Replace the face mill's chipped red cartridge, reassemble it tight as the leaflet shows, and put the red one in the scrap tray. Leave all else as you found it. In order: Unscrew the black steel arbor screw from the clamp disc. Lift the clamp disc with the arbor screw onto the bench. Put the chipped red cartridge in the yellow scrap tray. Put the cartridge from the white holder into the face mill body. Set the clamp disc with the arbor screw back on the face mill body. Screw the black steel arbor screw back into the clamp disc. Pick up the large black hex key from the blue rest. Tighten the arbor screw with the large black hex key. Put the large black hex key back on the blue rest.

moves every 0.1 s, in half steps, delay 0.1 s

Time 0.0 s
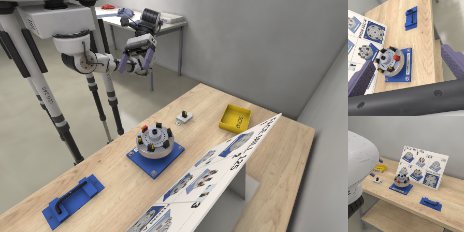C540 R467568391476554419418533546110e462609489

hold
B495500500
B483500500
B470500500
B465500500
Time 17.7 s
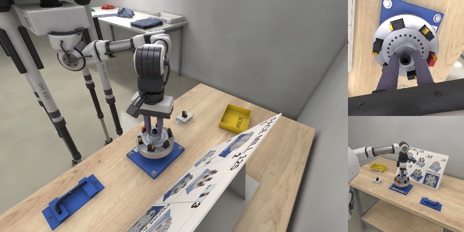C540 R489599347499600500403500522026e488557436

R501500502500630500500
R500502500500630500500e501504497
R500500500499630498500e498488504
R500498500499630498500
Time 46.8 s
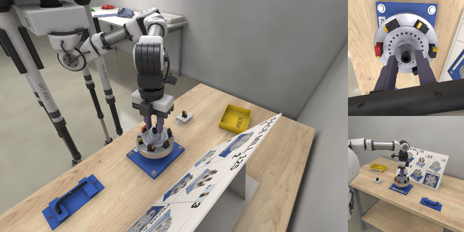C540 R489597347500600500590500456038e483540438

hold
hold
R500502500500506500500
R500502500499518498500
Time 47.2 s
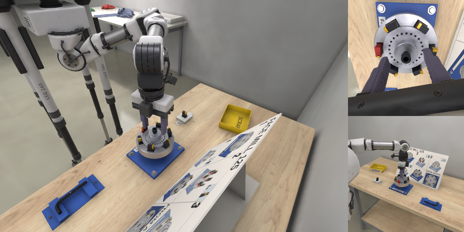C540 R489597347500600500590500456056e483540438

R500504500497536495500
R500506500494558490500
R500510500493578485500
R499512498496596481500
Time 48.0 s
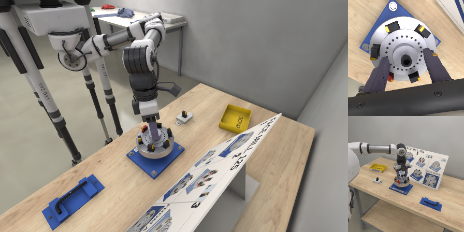C540 R490600347513599489518486403056e485545444

R500512500506600471500e503520524
R500510500506588471500e500512519
R499508498506570475500
R500506500504548484500
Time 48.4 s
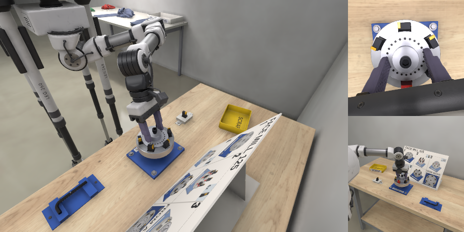C540 R490602347522596480450493414056e485549449

R500502500504528491500
R500502500502512496500
hold
hold
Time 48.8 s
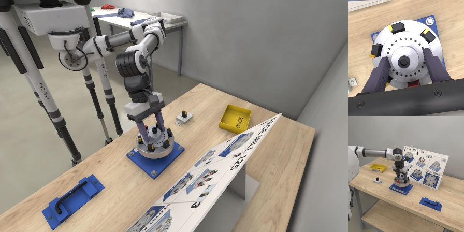C540 R490603347524594477430500428056e485549451

hold
R500498500500500500460
R500500500500500500460
R500500500500500500460
hold
R500500500500500500460
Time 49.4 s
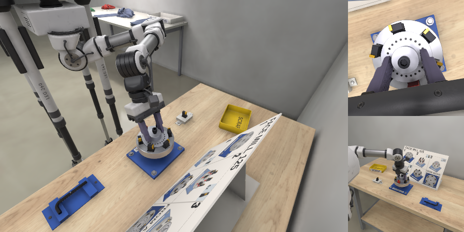C540 R490603347524594477430500428046e485549451

R500500500500500500490
R500498500500500500490
R500496500500500500490
R500488500
R500476500
R500466500
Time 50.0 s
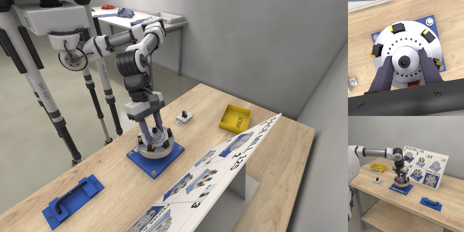C540 R490602347524594477430500428042e485549451

R501454497
R498434492498502497500
R490428476498506497500
R477440458499510498490
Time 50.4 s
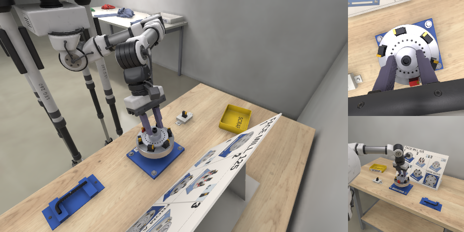C540 R490594346524594476430500429032e484546450

R473478439500512500469
R481496453
R490500480500504500500
hold
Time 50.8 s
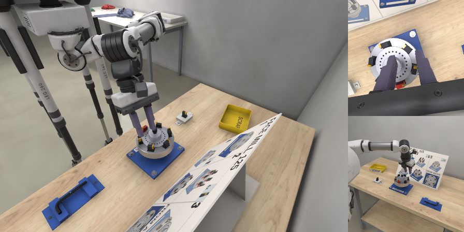C540 R485589337523594475425500434027e484543441

hold
R500500500
R500500500500500500540
R502500503500500500540
R504504507500498500540
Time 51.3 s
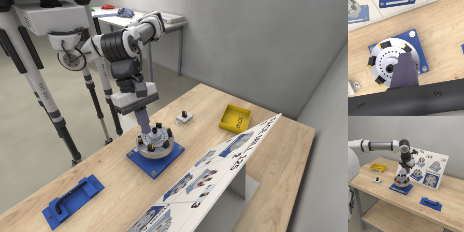C540 R485589337522594475425500434000e484543441

R508506516500496500540
R509508523500494500540
R513508529500494500535
R514510531500494500500
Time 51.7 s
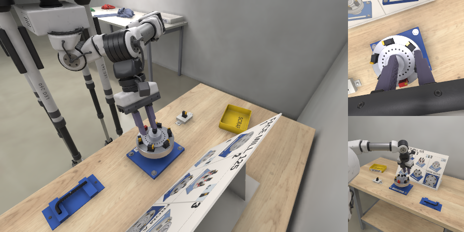C540 R486590340523594476426500432035e484543443

R513514529498494501500
R511516526498494501500
R509520518500496500500
R506524513
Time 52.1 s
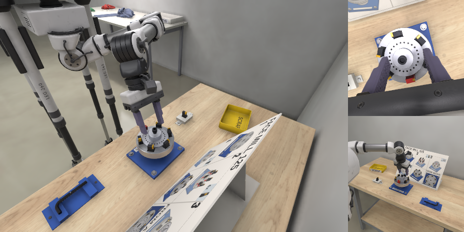C540 R489592345524594476429499429056e484545449

R501528506
R501528502
R500526500500498500500
R500526500
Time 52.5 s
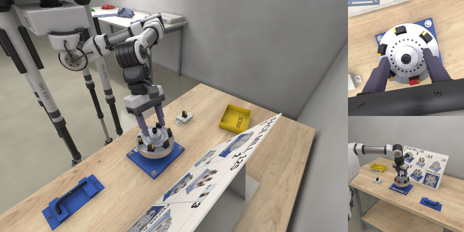C540 R490597347524594476430500429056e484547451

R500524500
R500520500
R500514500
R500508500
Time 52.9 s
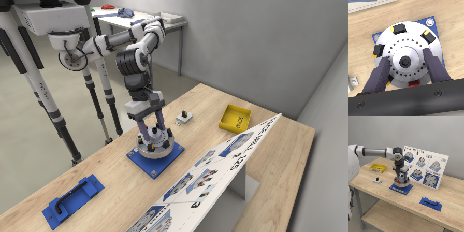C540 R490602347524594477431500428056e485549451

R500504500
hold
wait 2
R500500500500500500460
R500500500500500500460
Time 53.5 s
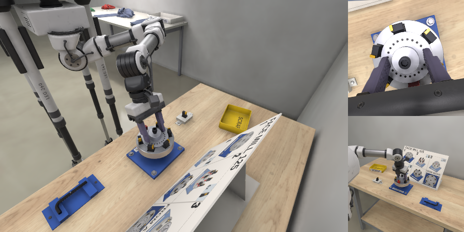C540 R490603347524594477431500428056e485549451

R500500500500500500460
R500500500500500500460
R500500500500500500490
R500500500500500500490
R500498500500500500490
hold
R500494500
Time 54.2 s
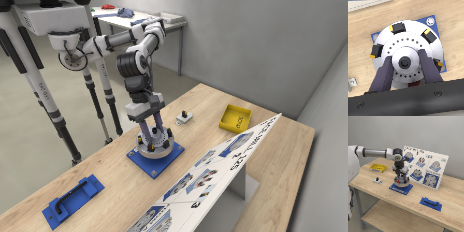C540 R490603347524594477431500428042e485549451

R500490500
R500486500
R500486500
R500488500
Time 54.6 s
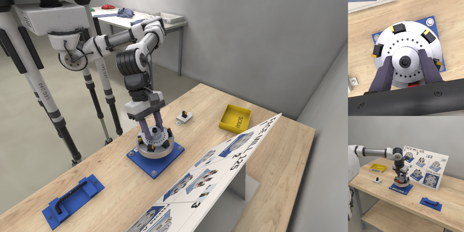C540 R490602347524594477431500428042e485548451

R500488500
hold
hold
R499498503500494500500
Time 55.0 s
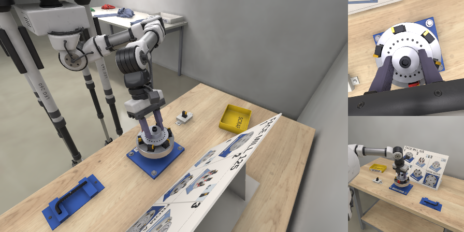C540 R490600347524594476431500428042e485548451

R500500500500486500500
R500500500500476500500
R500498500500466500500
R501500502500456500500
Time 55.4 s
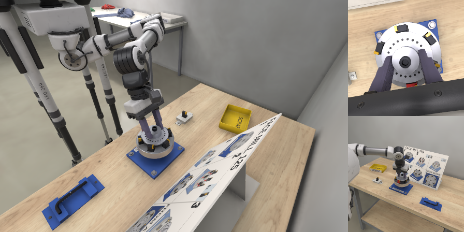C540 R490600347526594479437500422042e484546449

R500498500500448500500
R498498501500446500500
R498498501500446500500e503498463
R499500503500446500500e509518462
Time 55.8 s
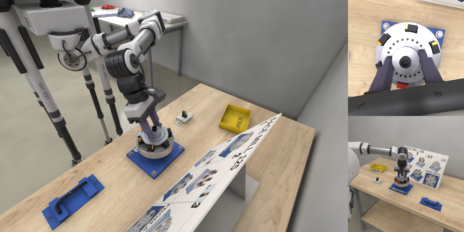C540 R490600347532594490471500404042e484542443

R500500500500446500500
R500500500502450499500
R498498501502458499500
R498498501500470500500
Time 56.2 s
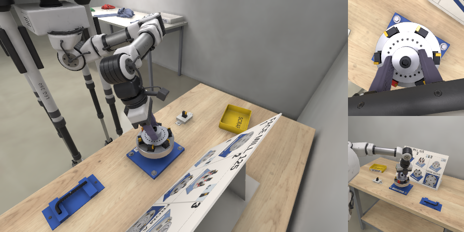C540 R490600347534594501503500400042e485543436

R501498502500480500500
R500498500500490500500
R500498500500496500500
hold
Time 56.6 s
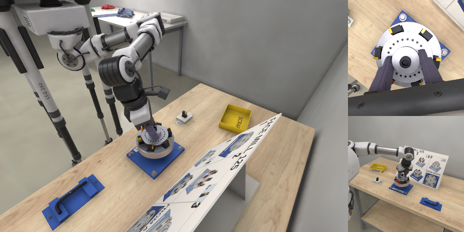C540 R490600347533594507519500402042e484543433

R500500500
hold
hold
R500492500
R500484500
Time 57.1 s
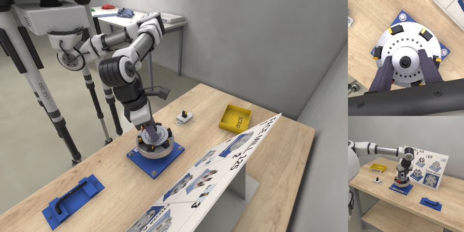C540 R490600347533594507519500402042e484543433

R500472500
R499462498500502500500
R497452490501510502500
R491450477499522503500
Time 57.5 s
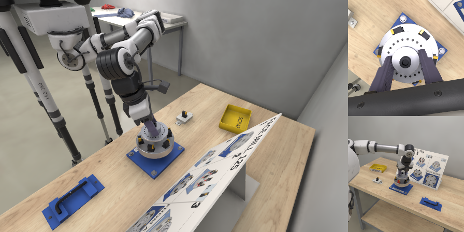C540 R490595347533594506518500402042e484540433

R480460456500542504500
R472474438501562506500e504514472
R464488417501582506500
R459498405498592504500
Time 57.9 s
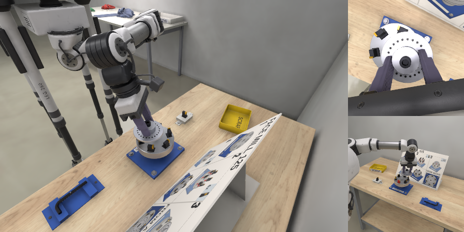C540 R485587338530595497485501401042e483539429

R457512407496594500500
R460528414496588498500
R466554429495572496500
R474576446495556496500
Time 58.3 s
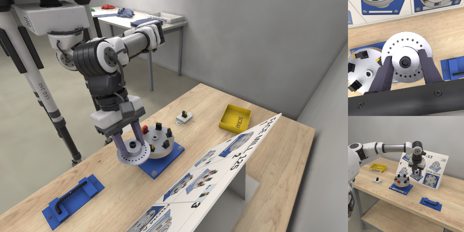C540 R477591320522595479430500429042e484546421

R482592466495536496500
R489598481496522498500
R493590492499510498500
R496578498500506500500
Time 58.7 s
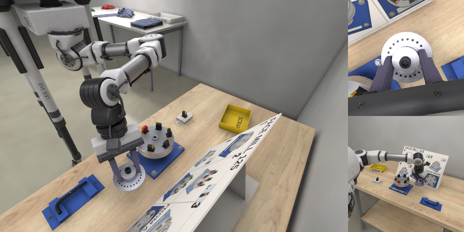C540 R474607313518594472416500446042e486557417

R497560499
R498548501
R500534500
R500524500
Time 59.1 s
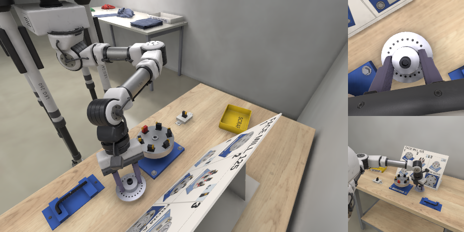C540 R474621313517594471414500448042e487563417

R500514500
R498508501
hold
hold
R500504500500500500513
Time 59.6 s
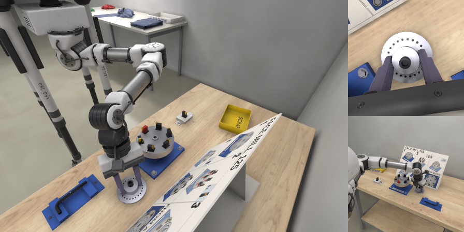C540 R474623313517594471415500448042e487565417

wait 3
R500504500
hold
R500498500
R500490500
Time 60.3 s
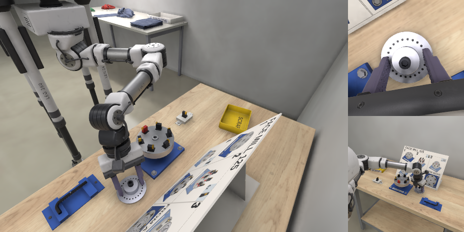C540 R474624313517594471415500448055e487565417

R500476500
R500462500
R502446503
R503430510500498500500
